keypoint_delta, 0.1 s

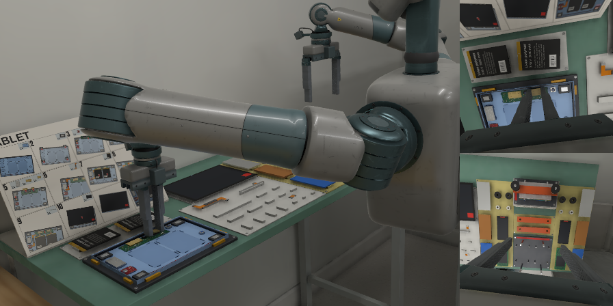R 281 347 1714, 0 100 0, 76 0 65, 128. L -225 531 1156, -3 100 -3, 70 4 71, 23. Base. Camera 548, -2 29 96, 100 8 0

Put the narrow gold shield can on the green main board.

R500500500500500500500500500 L501501500510500511489499490 B500500500
